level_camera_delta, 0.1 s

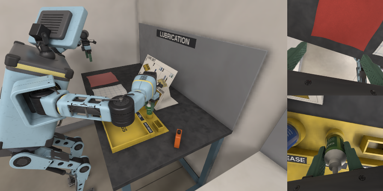R 29 551 725, 0 100 0, 75 0 -66, 35. L -511 417 1313, -1 100 0, 54 0 -84, 110. Base. Camera 629, -1 53 84, 100 1 0

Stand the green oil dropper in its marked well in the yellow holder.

R500500500501500499525 B500500500
